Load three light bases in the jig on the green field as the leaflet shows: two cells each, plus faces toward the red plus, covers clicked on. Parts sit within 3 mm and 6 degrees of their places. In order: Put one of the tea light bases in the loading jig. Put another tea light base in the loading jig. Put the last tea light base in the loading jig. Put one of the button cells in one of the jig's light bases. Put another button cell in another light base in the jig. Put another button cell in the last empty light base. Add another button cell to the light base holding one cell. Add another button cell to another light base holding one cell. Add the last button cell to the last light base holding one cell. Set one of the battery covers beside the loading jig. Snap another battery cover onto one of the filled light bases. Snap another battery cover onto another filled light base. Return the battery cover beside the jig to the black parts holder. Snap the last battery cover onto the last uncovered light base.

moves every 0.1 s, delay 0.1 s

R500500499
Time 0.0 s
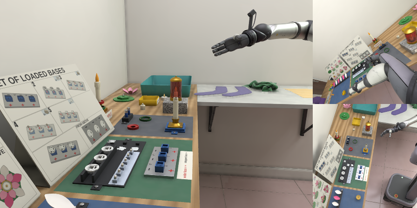C514 R564504484452508413421539547081t513490603i518589604m503590605r489590602e671491543

R500497499
R499490499e500491500
R499480499e500482500
R499473498e500474500
R500473498e500474500
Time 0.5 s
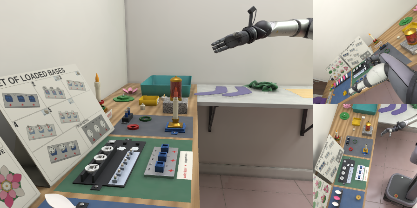C514 R563499484452508413421539547081t513490603i518589604m503590605r489590602e671488543

R500477498e500475500
R500486499
hold
hold
hold
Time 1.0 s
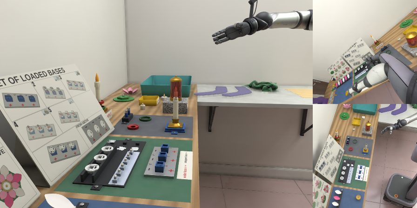C514 R564493484452508413421539547081t513490603i518589604m503590605r489590602e671480543

B501502501
B504508503
B510517507
B516526511
B521535515
B525544518
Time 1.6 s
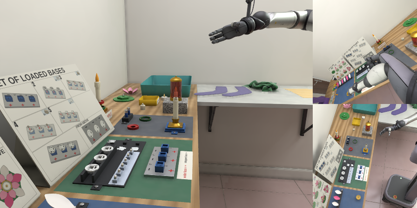C514 R558492478454508412420539545081t513490603i518589604m503590605r489590602e663479538

B528551521
B531555523
B533558524
B534561525
B534561525
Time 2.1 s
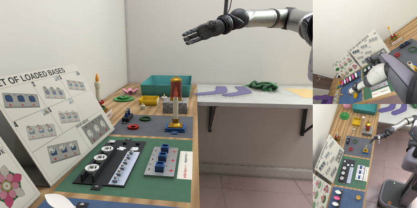C514 R531492450461508408417539539081t513490603i518589604m503590605r489590602e631479519

B533559525
B531556524
B529552522
B526546519
B522538515
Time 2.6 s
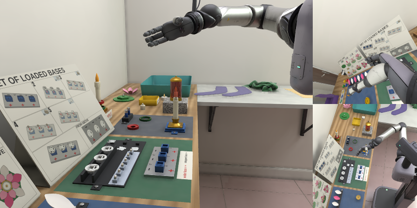C514 R503493416469508405414539532081t513490603i518589604m503590605r489590602e598480493

B517529512
B512520509
B506510505
hold
hold
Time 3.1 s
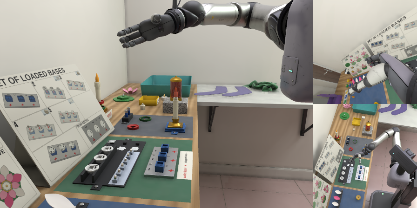C514 R491493399473508404412539528081t513490603i518589604m503590605r489590602e583480480

hold
hold
hold
hold
R499503499501500500500
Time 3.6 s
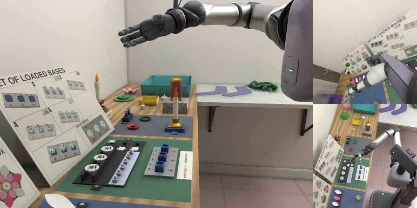C514 R491492400473508404412539528081t513490603i518589604m503590605r489590602e583480481

R498509499504500499500
R496518499508500498500
R494528500513501497500e490484496
R492538502518501496500e486477494
R492547505523501496500e482471491
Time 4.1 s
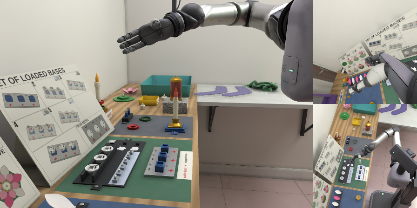C514 R490498400473515405413538531081t513490603i518589604m503590605r489590602e581477480

R492554510527500496500e478469488
R493558515530499497500e475466484
R495559521532497498500e472464480
R498557526534496499500e470462475
R500553531536494500500e469463471
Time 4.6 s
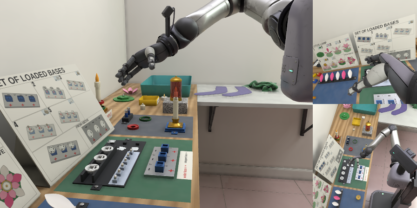C514 R487521405475551418414527544081t513490603i518589604m503590605r489590602e572464475

R502548535536492501500e469465468
R503541537535489501500e470468465
R505534537533487501500e471471463
R506527536531486500500e473474463
R507520533528486500500e475478463
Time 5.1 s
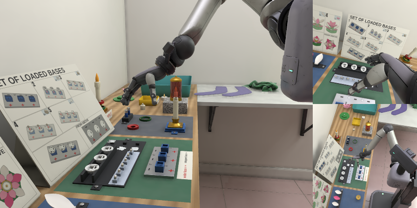C514 R488543421482585450409504540081t513490603i518589604m503590605r489590602e559450462

R506514530524486499500e478482466
R506510526520487499500e482486469
R506507521516489498500e485490474
R505504515513491499500e489493479
R503501509509494499500e492495485
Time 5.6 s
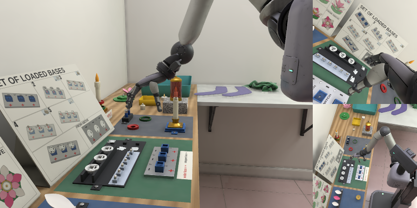C514 R491550435489597479402494521081t513490603i518589604m503590605r489590602e551443448

R502500504e496497492
Re498499496
hold
hold
R500499499
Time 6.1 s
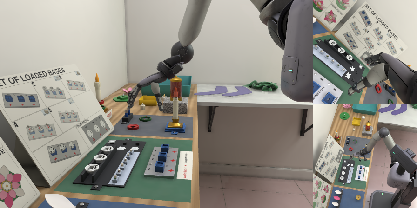C514 R492550438491599486401493515081t513490603i518589604m503590605r489590602e549442444

hold
hold
hold
R500499498
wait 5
Ri501500500r500489501
Rm501500500r500467495
Ri502500500m502500500r501448473
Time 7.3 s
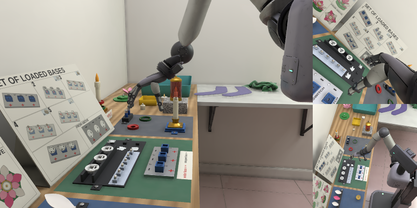C514 R491550438491599486401493515081t513490603i518589604m503590605r489584603e549442444

Rr502456458
Rr502478459
Rr501495477
Rr500500492
Rt500501501i500497501m500498500r500500498
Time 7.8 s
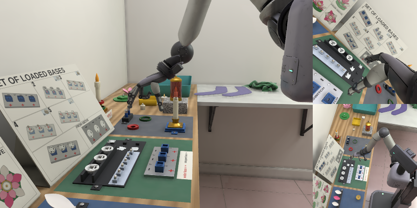C514 R491550438491599486401493515081t513489603i520589604m505590605r492534557e549442444

R498499497501500503500t500510501i500487501m500490500
R494501496503500508500t500513501i500486501m500488500
R486507493506500512500t500512501i500489500m500488500
R476515490508500514500i500491500m500488500
R467523487508501512500i500496500m500493500
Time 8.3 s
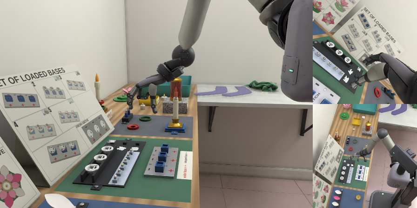C514 R488551437482598489403483515060t513502606i520574606m505577605r492534556e546443442

R461529485507501508500t500503498i500496500m500495500
R458533484506501501500t500502500i500500499m500499500
R456535484505501494500t500507500i500495499m500494499r500500499
R458535485503501487500t500504500i500498500m500498500
R461534486502501482500
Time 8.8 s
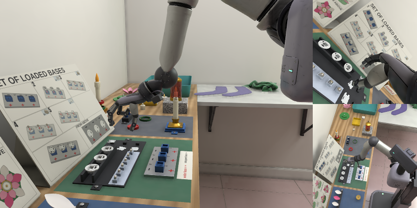C514 R471565432478597499403478514048t513508605i520568605m505568605r492534555e529456431

R471529489501501482500t500505499i500498500m500498500
R481523492500500485500t500501500i500501500m500501500
R491514496500500490500i500501500m500501500r500500501
R497507498m500501500
hold
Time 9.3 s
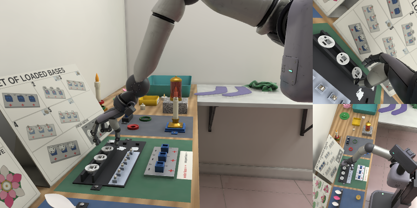C514 R462576428500600500401500514045t513511605i520568605m505568605r492534555e521466422

hold
R500500499
hold
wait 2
R501500500
R501501500
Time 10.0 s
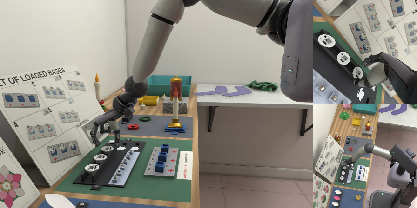C514 R462576428500600500401500514045t513510605i520568605m505568605r492534556e521467422

R501503500
R501505500
R501507500
R500507500500501500500
R500506500
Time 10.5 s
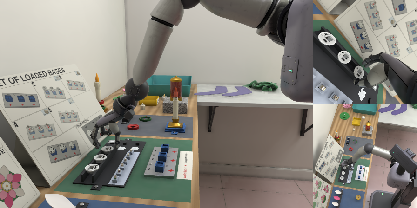C514 R462578428500600500401500514045t513510605i520568605m505568605r492534556e520469422

R500504499
R501502499
hold
hold
Rt500505500i500495500m500495500
hold
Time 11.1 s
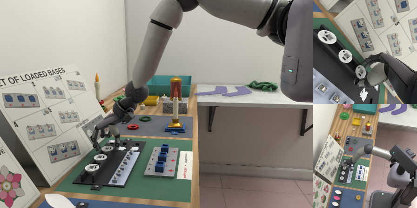C514 R462580428500600500401500515045t513510605i520568605m505568605r492534556e519471422

Rt500505500i500495500m500495500
Rt500502500i500499500m500499500r500500499
Rt500506499i500498500m500498500r500500498
Rr500500497
Rt500506499i500497500m500497500
Rt500506499r500500498
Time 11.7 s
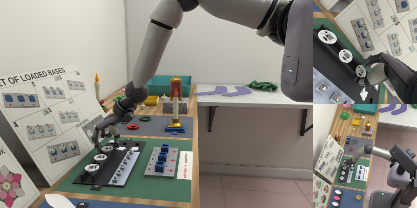C514 R462580428500600500401500515034t513516604i520562605m505562605r492534554e519471422

Ri500497499m500497499r500500498
Rr500500498
hold
Ri500499500r500501499
Rt500507499r500501499
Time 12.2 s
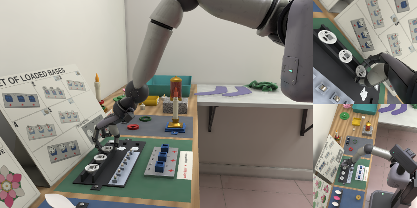C514 R462580428500600500401500515032t513516604i520561605m505561605r492534551e519471422

Rr500501499
Ri500498500
R500496499t501506499
R500492499
R501486499500500501500t501505500i500499500m500499500
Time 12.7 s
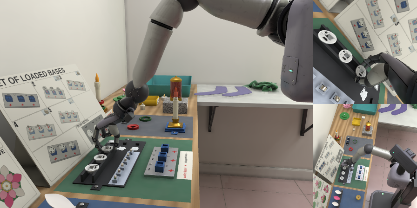C514 R462580428500600500401500515032t513517604i520561605m505561605r492535550e520470422

R502481500500499502500t500504500
R508476500501494507500t500503500r500500501
R516475501503487512500t500502500m500499500
R529479502506475517500i499499500r500499502
R540485502510463519500t500501500i499500500r500499502
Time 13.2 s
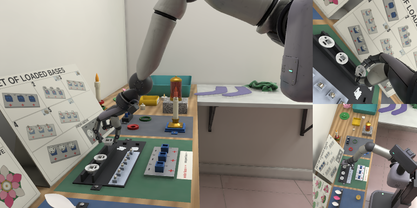C514 R463572429494600501401494509032t513517605i520561605m505561605r492535551e523464425

R550492502513453517500m501500500e521493546
R556495502515448512500r500500502e521493538
R558499502516446504500e518492526
R557500502515446497500e515489514
R553503503513448490500t500501500m499500500r500500501e507489500
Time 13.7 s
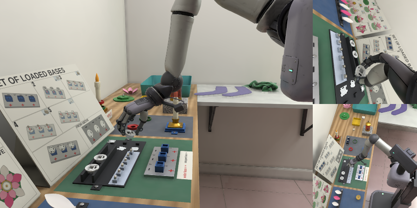C514 R482568430470595506419478446033t513516605i519562605m506562605r492534553e531459441

R549504505511451484500e496492484
R543507506507456480500i501500500e485501473
R536510506504462478500
R525513505501473480500
R515514503499484485500
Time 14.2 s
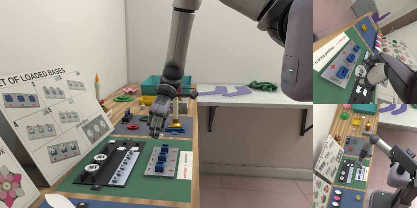C514 R502570432485599502471497404033t513516605i520562605m505562605r492534554e529457436

R507511502499492491500
R503507500
hold
R500501499
hold
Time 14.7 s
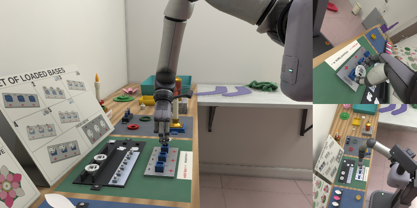C514 R507574433499600500486500401033t513516605i520562605m505562605r492534554e525463432

hold
hold
R500501499500501500500
R500502500500502499500
R500504500500503499500
R501504500500504499500
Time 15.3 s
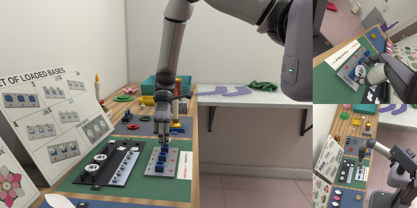C514 R507575433500600500484500401033t513516605i520562605m505562605r492534554e525464432

R501505500
R501505500500502500500
R500505499
R500505499
R500504499
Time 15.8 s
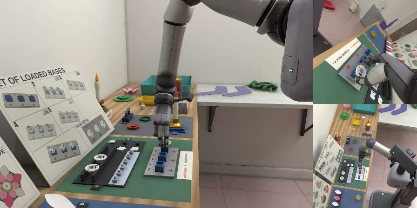C514 R507577433500600500481500402033t513516605i520562605m505562605r492534554e524466433

R500503499
hold
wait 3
Rt500501500
Rt500499500i500501500m500501500
Rt500497500i500503500m500503500
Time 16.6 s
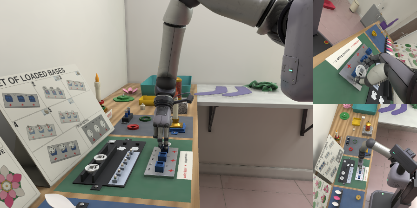C514 R507579433500600500481500402033t513516605i520562605m505562605r492534554e524467433

Rt500496500i500504500m500504500
Rt500493500i500506500m500506500
Rt500495500i500504500m500504500r500500501
hold
Rt500499500
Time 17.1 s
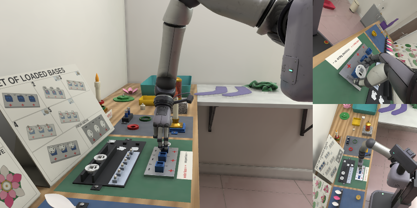C514 R506579433500600500481500402045t513510605i520568605m505568605r492534554e524467433

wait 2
R501497499
R501494499t500502500i499499500m500499500
R499489499501502502500t500501500
R497486497501504505500
R488485493502513512500
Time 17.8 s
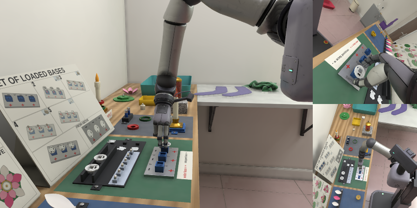C514 R506577433499600500480500402045t513510605i520568605m505568605r492534555e524466433

R479486488501522518500
R466489483498534521500m500501500
R457491480494542521500e523501542
R449494477489549516500e512512531
R444496476486553511500e496517508
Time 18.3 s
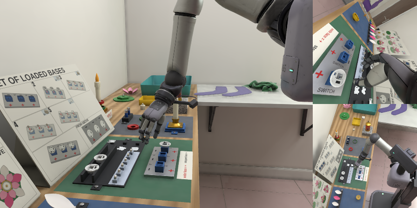C514 R493572427474597503443487419045t513510605i519568605m505568605r492534555e531460442

R440499475484555502500e480515480
R437501475484555495500e472510457
R440504476486552487500
R447507478489547482500
R460509481492536482500
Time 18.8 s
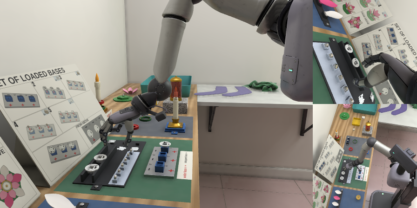C514 R468572418481598503403482485045t513510605i519568605m505569605r492534555e525464435

R472509484495525484500
R484507489498514489500
R493505494
hold
R500501500
